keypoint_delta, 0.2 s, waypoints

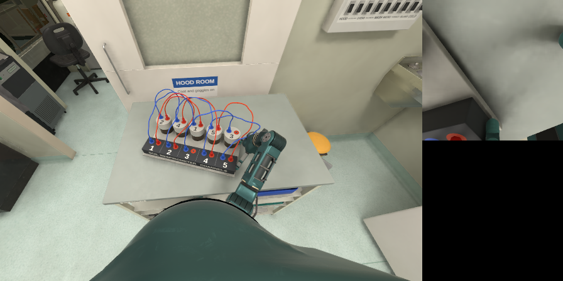R 177 682 391, -9 100 2, 33 5 -94, 148, tips 0 -85 151, 70 40 153, -72 42 151. Base. Head -8 54. Camera 1570, 0 81 58, 100 0 0

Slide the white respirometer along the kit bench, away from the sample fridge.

R489499502499499496498499505t500503502i500500500m503498501
